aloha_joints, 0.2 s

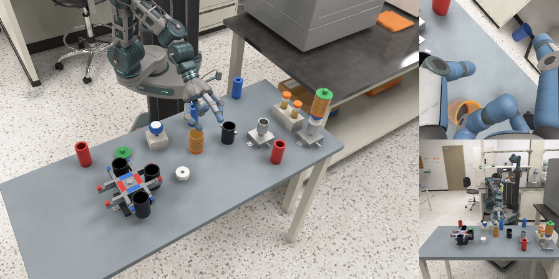R joints 15 -87 -1 128 21 6 107, 472 355 161, 54 54 -65, 70 -71 0, 63, tips 0 -41 158, 93 0 158, 0 41 157, 24 0 99. Torso joints 500. Base. Camera 1386 514 1055, -68 -11 -73, -21 98 4
[0.257, -1.519, -0.010, 2.238, 0.363, 0.098, 1.859, 0.39, 0.000, -0.041, 0.158, 0.093, 0.000, 0.158, 0.000, 0.041, 0.157, 0.024, 0.000, 0.099, 0.500, 0.000, 0.000, 0.000]

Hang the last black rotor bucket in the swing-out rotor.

[0.180, -1.596, -0.005, 2.261, 0.439, 0.097, 1.930, 0.39, 0.000, -0.040, 0.158, 0.093, 0.000, 0.158, 0.000, 0.041, 0.157, 0.023, 0.000, 0.099, 0.500, 0.000, 0.000, 0.000]
